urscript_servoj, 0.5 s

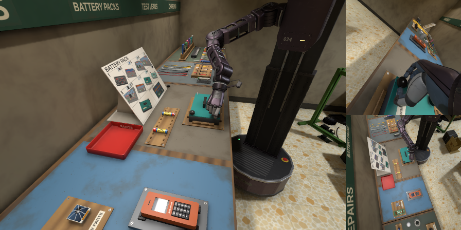R joints 63 39 -88 84 44 -43 44, 576 -131 846, 0 0 -100, 95 31 0, 17, tips 14 19 90, 14 60 92, 5 37 62, -9 34 55, -18 33 50. Torso joints 715. Base. Camera 1176 150 1266, -62 -57 -54, -67 74 -1
servoj([1.0998, 0.6833, -1.5379, 1.4648, 0.7704, -0.7467, 0.7705])
rq_move(201)
set_thumb([0.014, 0.019, 0.090])
set_index([0.014, 0.060, 0.092])
set_middle([0.005, 0.037, 0.062])
set_ring([-0.009, 0.034, 0.055])
set_little([-0.018, 0.033, 0.050])
set_torso([0.715])
set_base([0.000, 0.000, 0.0000])

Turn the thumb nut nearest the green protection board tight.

servoj([1.0996, 0.6793, -1.5367, 1.4674, 0.7654, -0.7529, 0.7761])
rq_move(255)
set_thumb([0.016, 0.039, 0.083])
set_index([0.018, 0.039, 0.082])
set_middle([0.005, 0.037, 0.059])
set_ring([-0.009, 0.034, 0.053])
set_little([-0.018, 0.033, 0.048])
set_base([0.000, 0.000, -0.0002])
